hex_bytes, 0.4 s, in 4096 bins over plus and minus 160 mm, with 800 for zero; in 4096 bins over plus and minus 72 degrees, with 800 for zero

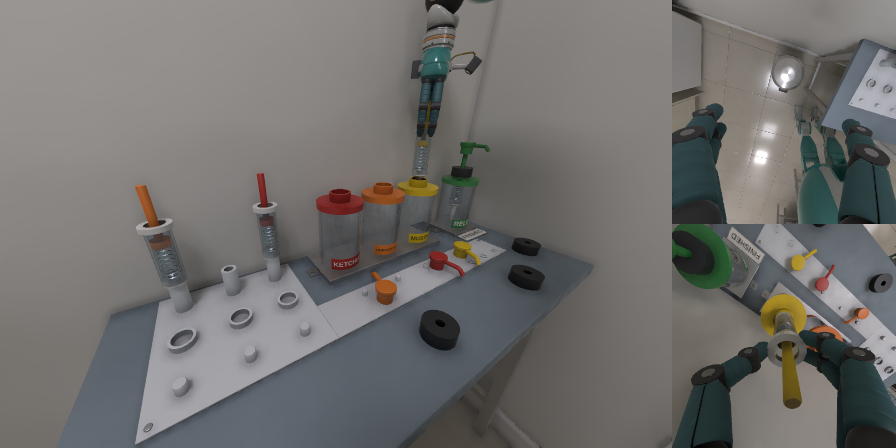R 206 9 558, 0 100 -2, -34 -2 -94, 30, tips 0 -23 144, 12 23 146, -12 26 146. L -475 -77 -24, 0 100 0, 71 0 70, 126, tips 0 75 145, 12 -74 147, -12 -74 147. Base. Head -45 24. Camera 292, 0 41 91, 100 0 0

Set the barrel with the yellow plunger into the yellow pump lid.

80C7F9888800800800DFA800800800800800800800800800800800800800800800000800800800800800800800800800800800800800800
